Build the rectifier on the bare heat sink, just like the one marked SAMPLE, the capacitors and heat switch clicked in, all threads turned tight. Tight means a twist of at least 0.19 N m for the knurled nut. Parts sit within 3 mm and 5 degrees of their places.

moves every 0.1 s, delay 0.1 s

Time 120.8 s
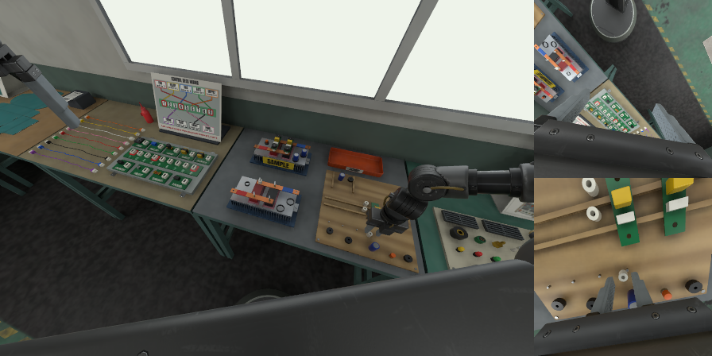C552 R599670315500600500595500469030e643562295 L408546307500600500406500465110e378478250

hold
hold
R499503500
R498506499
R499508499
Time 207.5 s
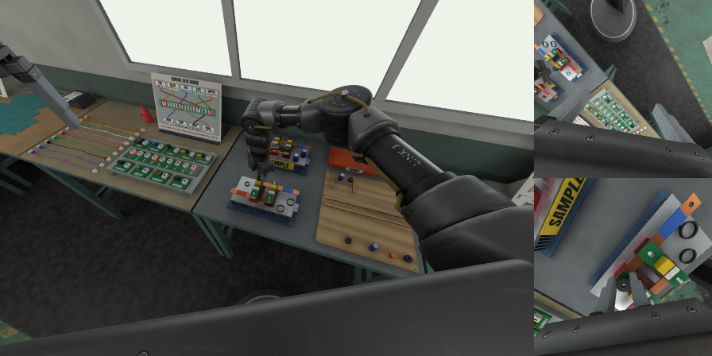C552 R493651365500600500557500418024e542559337 L408546307500600500406500465110e378478250

R498500502500452500500
R497500502500437500500
R497500501500435500500
R497499500500435500500
R498500499500440500500e491484497
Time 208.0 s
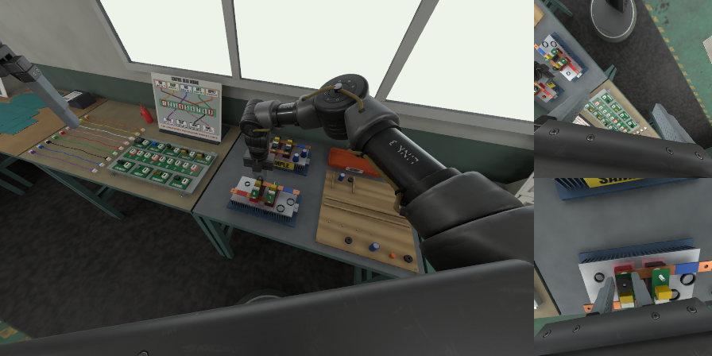C552 R492651366500600500600500500030e538552337 L408546307500600500406500465110e378478250

R498499499500460500500
R499500500500487500487
R501500500500522500500
R503500501500548500500
R504500500500562500500
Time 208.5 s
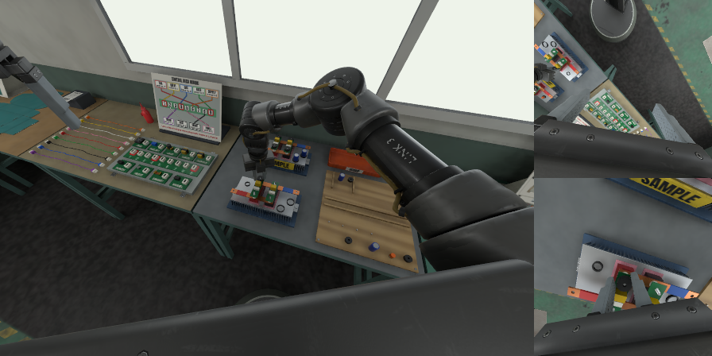C552 R492651366501600500600499505022e537552337 L408546307500600500406500465110e378478250

R503500500500565501500
R503500499500565501500
R502500499500561500500e508512500
R502500499500541500500
R501500500500513500510
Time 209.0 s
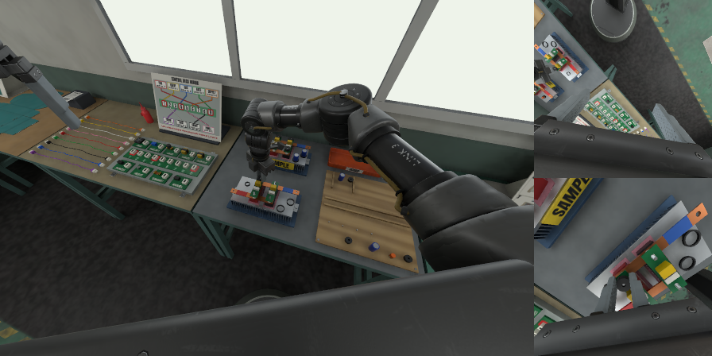C552 R493651366500600500558500418022e541559337 L408546307500600500406500465110e378478250

R499500501500479500507
R498500502500452500500
R497500502500438500500
R497500501500435500500
R497499500500435500500e490483498
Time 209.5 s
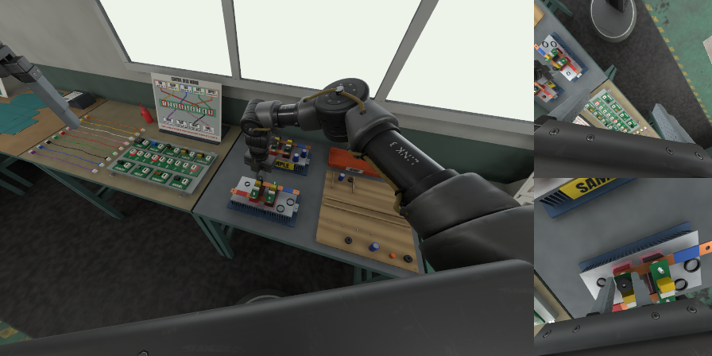C552 R492651366500600500598500478029e538554337 L408546307500600500406500465110e378478250

R497499499500439500500
R498499499500460500500
R499500500500484501500
hold
hold
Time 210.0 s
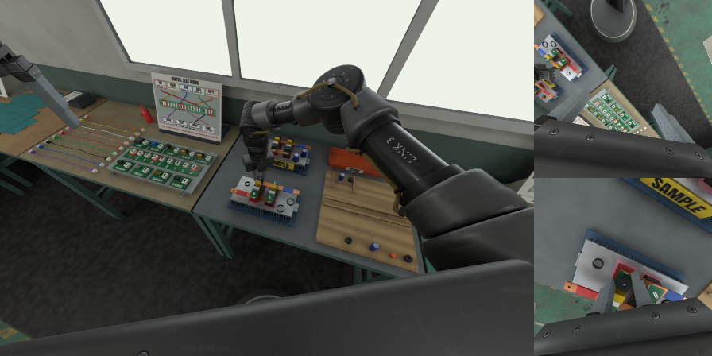C552 R491651366500600500594500535029e536550336 L408546307500600500406500465110e379478250

hold
R502500500500525500488
R503500500500550500500
R503500499500563500500
R503500499500565500500e507512502
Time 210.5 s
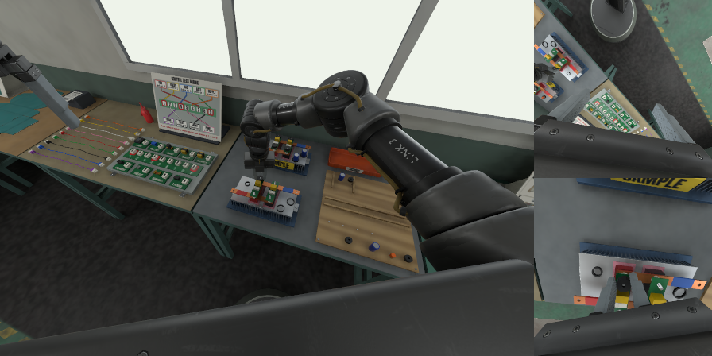C552 R492651366500600500598500482024e539554337 L408546307500600500406500465110e378478250

R503500498500565500500
R502500498500561500500
R501500498500540500500
R500500500500513500510
R499500501500479500506
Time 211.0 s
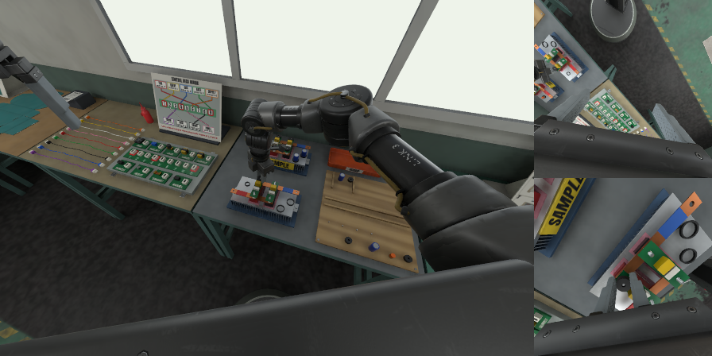C552 R493651365500600500557500418023e542559337 L408546307500600500406500465110e378478250

R498500502500452500500
R497499501500438500500
R497499501500435500500
R497500500500435500500e490483499
R497500499500439500500
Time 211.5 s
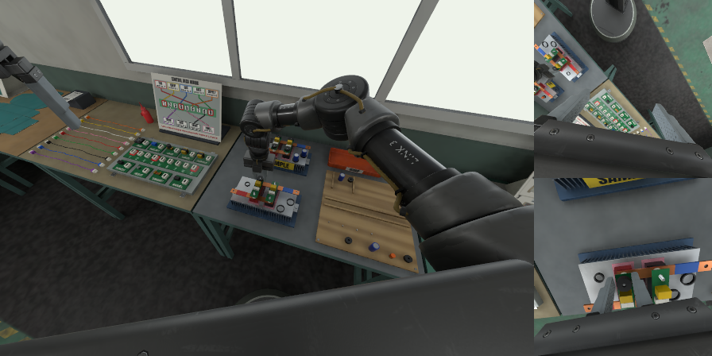C552 R492651366500600500600500501029e538553337 L408546307500600500406500465110e378478250

R499499500500461500500
R500499500500487500487
R502500500500522500500
R502500500500548500500
R503500500500563500500
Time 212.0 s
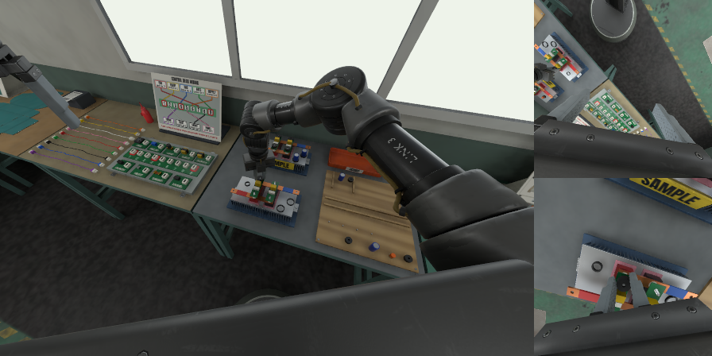C552 R492651366500600500600500505023e538552336 L408546307500600500406500465110e378478250

R503500499500563500500
R502500499500550501500
R499500500500485500500
hold
R499500500500479499504
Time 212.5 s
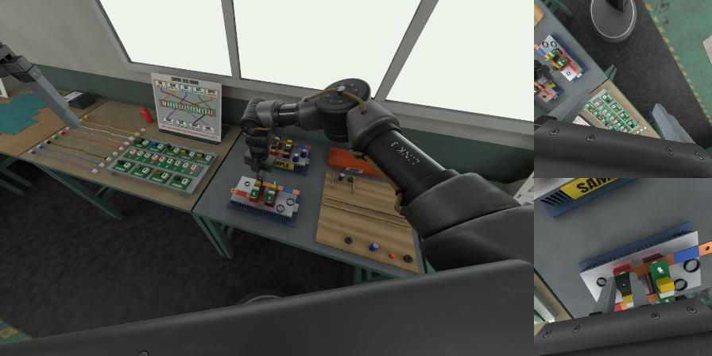C552 R492651366501600500597499474023e539555337 L408546307500600500406500465110e378478250

R500500500500499500504
hold
R500499500500501500490
R500499499500505501500
R500498499500509501500
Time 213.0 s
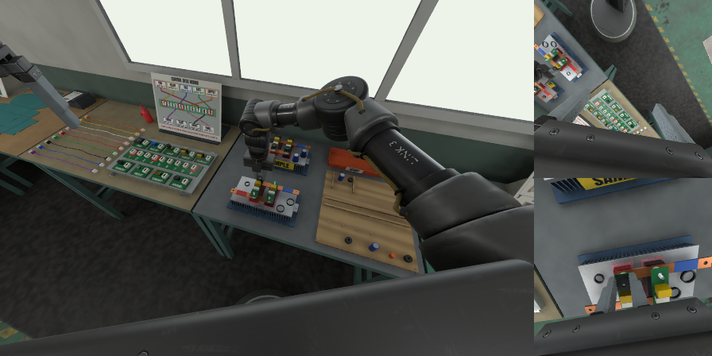C552 R492651366500600500596500473022e539555337 L408546307500600500406500465110e378478250

R500498499500513501500
R500498499500514500500
R500498499500512500500
R500498499500508500500
R500498499500506501500
